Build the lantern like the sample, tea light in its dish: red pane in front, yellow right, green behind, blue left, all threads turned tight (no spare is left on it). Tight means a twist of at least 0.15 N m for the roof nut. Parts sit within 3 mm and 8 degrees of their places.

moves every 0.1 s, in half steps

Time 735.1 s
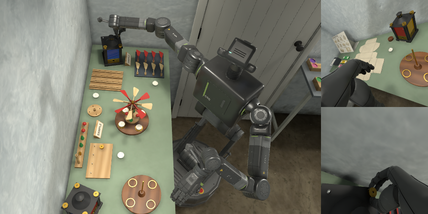C555 R464834627500600500528500596017t510531623i525562625m506564624r490540559l479540553e533774580 L559806352500600500574500567096t515512623i521394624m504394625r487393622l472396602e642801354

R500496496499514498500t501499500i500502500m500501500
R503496496500454500500t501498500i500502500m500501500
R506494499501416502500t501495500i499504500m500503499l501500501e599528555
R504494500501398502500t502496501i499505500m500504500r500500502l500500503
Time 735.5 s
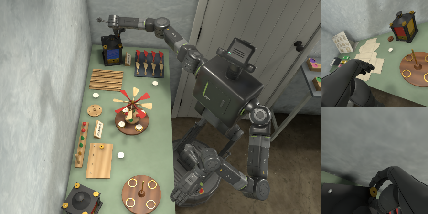C555 R464834627501600500512500599023t511529623i525565625m506566625r490540560l479539554e538775583 L559806352500600500574500567096t515512623i521394624m504394625r487393622l472396602e642801354

R502496499498388501500t503497501i499503500m500504500l500500503
R501498497500386500500m500501501r500500502l500500503
R501498497500388500500t502499500m500499501r500500502
R502496499501400502500r500500502l500500502
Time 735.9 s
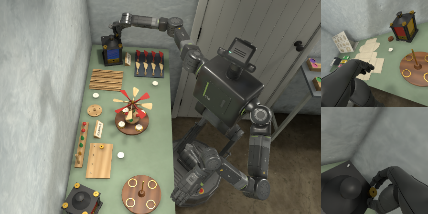C555 R464834627501600500440500580029t514526624i524569625m506569625r491540562l478539557e556778590 L559806352500600500574500567096t515512623i521394624m504394625r487393622l472396602e642801354

R500496500499410503500t501500500r500500502e529520504
R500498500499420503500r500500502l500500502
R500498500498424501500t501504500i500496500m500495500r500501502
R499496498500422500500t501505500i500495500m500494500
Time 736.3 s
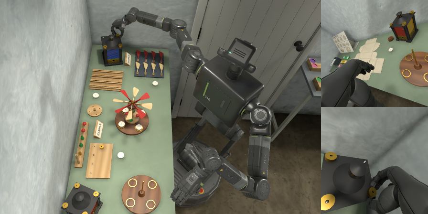C555 R465834628500600500406500533027t515526624i524568625m506568626r491540565l478539560e559782590 L559806353500600500574500567096t515512623i521394624m504394625r487393622l472396602e642801353

R498496496500432500500i500495500m500494500
R499498498501460502500t500501500i500499500m500499499
Rt501511497i499495498m500495497r500500499l501500499
R501496497502498499500t502523492i498489496m500490495r500500497l501500497
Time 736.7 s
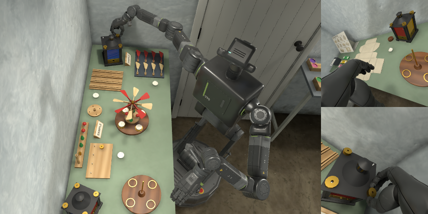C555 R464834628499600500400499503019t516529624i524564625m506563625r491540566l478539560e554784588 L559806352500600500574500567096t515512623i521394624m504394625r487393622l472396602e642801353

Rt501523492
R500496496t501520493i499490497r500500497l501500497
R500496496500516500500r499500497l501500497
R500496496500538500500t501520493
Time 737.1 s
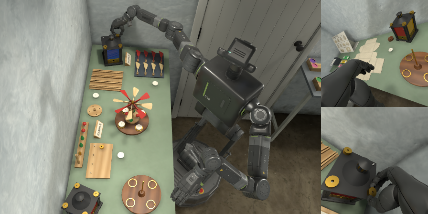C555 R464834628500600500400500506016t516531624i524562625m506562624r490540562l479539556e555784588 L559806353500600500574500567096t515512623i521394624m504394625r487393622l472396602e642801353

R500496496501552502500r500500497l500500498
R500496496501556502500r500501497l500500498e524486508
R499496498500556500500
R499496498500558500500t507523491i498490496m499488495r500501498l500501498
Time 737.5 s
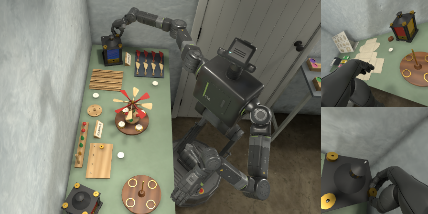C555 R464834627500600500409500542015t510532623i524562625m507562625r490541558l479539553e560781590 L559806352500600500574500567096t515512623i521394624m504394625r487393622l472396602e642801354

R499496498500560500500t509526489i497488495m499487494r500501498
R500496496500564500500t510528488m499487494
R500496496500570500500t512529488i497487496m499486494r499501499l500501499
R498494496500574500500t514528488r499501499
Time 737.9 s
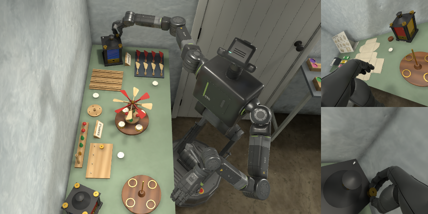C555 R464834627500600500435499576014t508533623i524561624m506562624r490542557l479540552e557776590 L559806353500600500574500567096t515512623i521394624m504394625r487393622l472396602e642801354

R498494496500556500500i497487495l500501499
hold
Rt516527489i497489496m499487494r500501500
R501496497500502500500
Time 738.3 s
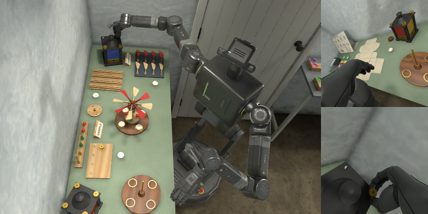C555 R464834627500600501455499589014t508533623i524560624m506562625r490542556l478541551e553775589 L559806352500600500574500567096t515512623i521394624m504394625r487393622l472396602e642801354

Rt517526489
hold
Rt511516495i499493498m500492497
R498496496499500498500t501503500i500498500m500499500
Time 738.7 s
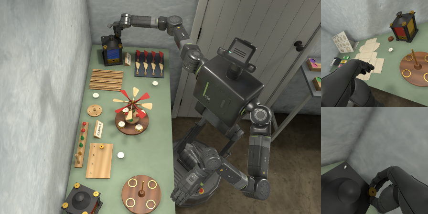C555 R465834628500600501455499589014t509533623i524561625m506561625r490543556l478541551e553775589 L559806352500600500574500567096t515512623i521394624m504394625r487393622l472396602e642801354

R498496496499498498500t499499500i500500499m500501500
Rt499499500i499501500m500502500
Rt500498500i499502500m500502500
R500496496t501498500i500503500m500503500
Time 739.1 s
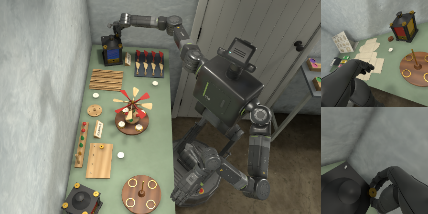C555 R464834628500600500454500589019t507530623i523563625m506564625r490543556l478541551e553775589 L559806353500600500574500567096t515512623i521394624m504394625r487393622l472396602e642801354

Rt503492500i500508500m500507500r500499502l500499501
Rt505493500i500508500r500498504l500499503
Rt505495500i500505500r500498507l501497504
R501492497t504498501l501499505
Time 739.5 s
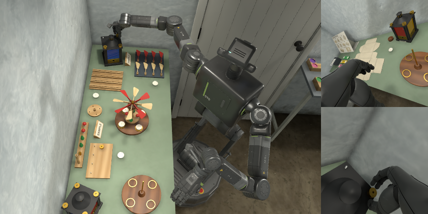C555 R464834627500600500454500589033t512523623i523571625m506571625r490541560l478540554e553775589 L559806352500600500574500567096t515512623i521394624m504394625r487393622l472396602e642801354

R501472497t503500501e504504500
R501450493t502498501i500501501m501502501r500500502l500500502e507500501
R497428481t501499500m501502500r500500502l500500502e501488502
R493420463i500501500r500500502
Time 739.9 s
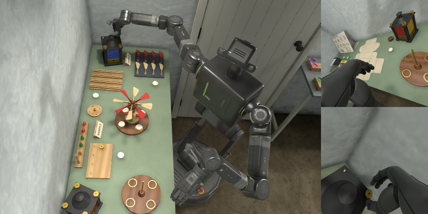C555 R464825626500600500454500589036t515522624i524572626m506572626r490541564l478539557e554774589 L559806353500600500574500567096t515512623i521394624m504394625r487393622l472396602e642801354

R486432431500498500500l501500502
R479454403
R473478388500498500500
R473496384500496500500
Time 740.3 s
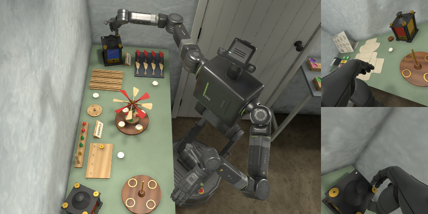C555 R460815609500600500453500588036t515522624i524572625m507573625r490541566l479539559e552771589 L559806352500600500574500567096t515512623i521394624m504394625r487393622l472396602e642801353

R475508387
R476512385
R476512385500498500500
R477512386500496500500e451502478
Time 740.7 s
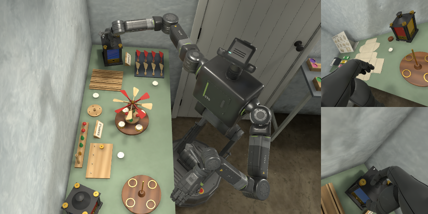C555 R456817590500600501452499588036t515522624i524572625m507573625r490541566l479539559e544770587 L559806352500600500574500567096t515512623i521394624m504394625r487393622l472396602e642801353

R477512386
R478512388499498498500
R479512386499498498500
R482514384500496500500
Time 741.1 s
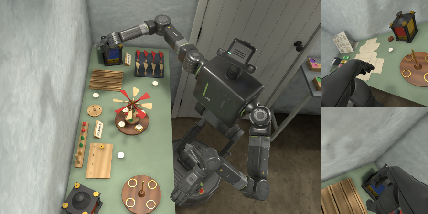C555 R451821564500600501450500587036t515522624i524572625m507573625r490541566l479539559e533769581 L559806352500600500574500567096t515512623i521394624m504394625r487393622l472396602e642801353

R485514385
R489512385
R491512384497498499500
R492512386497496499500
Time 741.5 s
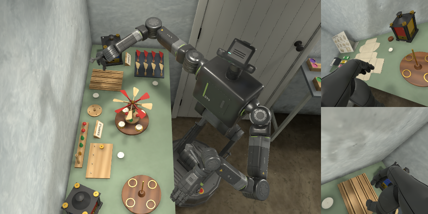C555 R448824541500600500449500586036t515522624i524572625m507573625r490541566l479539559e520768571 L559806352500600500574500567096t515512623i521394624m504394625r487393622l472396602e642801353

R495512386500496500500
R498512385e440492434
R500512384500498500500e442492428
R502510387500498500500e447492426
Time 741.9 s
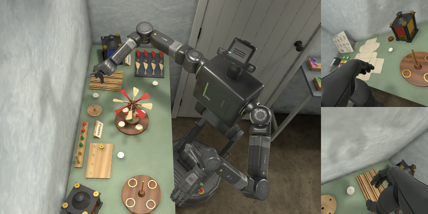C555 R447827518500600500447499585036t515522624i524572625m507573625r490541566l479539559e508767558 L559806352500600500574500567096t515512623i521394624m504394625r487393622l472396602e642801354

R506512387500496500500e453498423
R508510386
R513512386
R514512386498498501500
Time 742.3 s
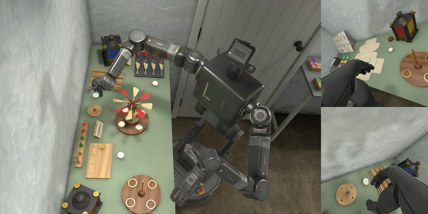C555 R448830495500600501446499584036t515522624i524572625m507573625r490541566l479539559e499767541 L559807352500600500574500567096t515512623i521394624m504394625r487393622l472396602e642801354

R517512386498496501500
R517512386500496500500
R518512388e480504398
R518512388500498500500
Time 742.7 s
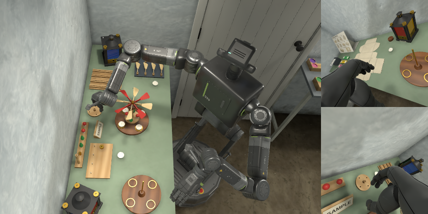C555 R451833471500600501444499583036t515522624i524572625m507573625r490541566l479539559e494769522 L559807352500600500574500567096t515512623i521394624m504394625r487393622l472396602e642801354

R518512388498496501500
R519520390
R518532393500496500500
R516546403
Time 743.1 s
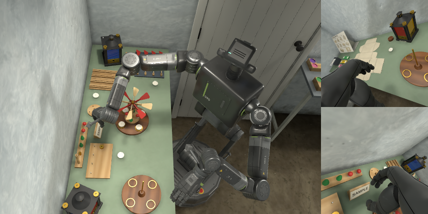C555 R454838449500600501442500582036t515522624i524572625m507573625r490541566l479539559e494773501 L559807352500600500574500567096t515512623i521394624m504394625r487393622l472396602e642801354

R513566415e522536402
R511578432498498501500e526540418
R509584455
R505580475
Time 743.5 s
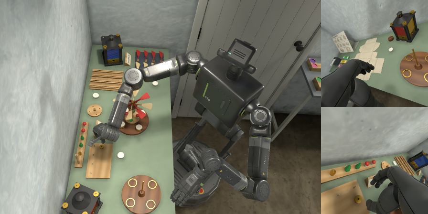C555 R457853434500600501441500581036t515522624i524572625m507573625r490541566l479539559e499781484 L559807352500600500574500567096t515512623i521394624m504394625r487393622l472396602e642801353

R502564490
R501542497
R501518502
R501504502
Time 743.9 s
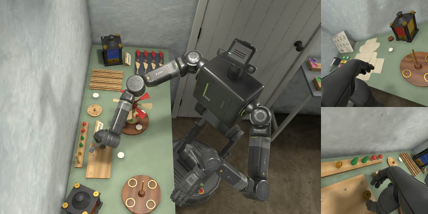C555 R457863433500600500441500581036t515522624i524572625m507573625r490541566l479539559e502787480 L559807352500600500574500567096t515512623i521394624m504394625r487393622l472396602e642801353

hold
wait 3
R503498505
R504498507
hold
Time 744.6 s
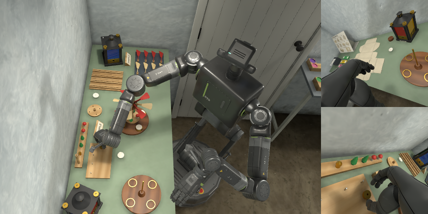C555 R457863433500600500441500581036t515522624i524572625m507573625r490541566l479539559e501787480 L559807352500600500574500567096t515512623i521394624m504394625r487393622l472396602e642801353

hold
hold
R501510502
R501522502
